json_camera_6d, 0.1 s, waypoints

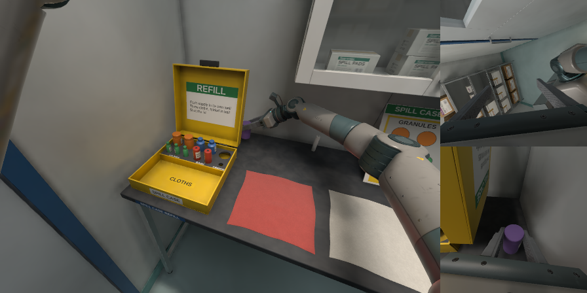R 124 -101 873, -70 19 69, 53 -51 68, 49. L -291 -60 -175, -22 97 -8, 37 16 92, 128. Base. Head -2 36. Camera 514, 0 -81 -59
{"right": {"position": [0.124, -0.101, 0.873], "rotation": [-0.480, -0.839, -0.255, 0.532, -0.510, 0.676], "gripper": 0.049}, "left": {"position": [-0.291, -0.060, -0.175], "rotation": [-0.904, -0.171, 0.392, 0.367, 0.161, 0.916], "gripper": 0.128}, "base": [0.000, 0.000, 0.000], "head": [-0.036, 0.629]}

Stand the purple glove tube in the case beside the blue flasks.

{"right": {"position": [0.162, -0.085, 0.844], "rotation": [-0.477, -0.845, -0.244, 0.536, -0.499, 0.681], "gripper": 0.045}, "left": {"position": [-0.290, -0.060, -0.175], "rotation": [-0.900, -0.172, 0.401, 0.375, 0.162, 0.913], "gripper": 0.128}, "base": [0.000, 0.000, 0.001], "head": [-0.037, 0.629]}
